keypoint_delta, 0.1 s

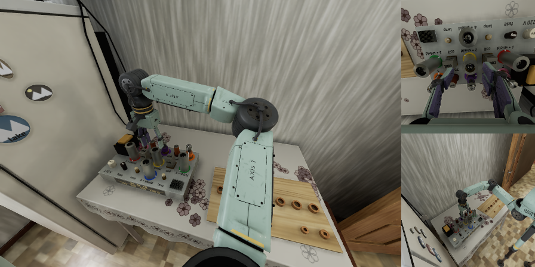R -198 374 418, 0 100 -1, -94 0 33, 61. Base. Head 20 38. Camera 565, 0 62 79, 100 0 0

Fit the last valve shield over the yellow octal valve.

R511474480513500496487500505 B500500500
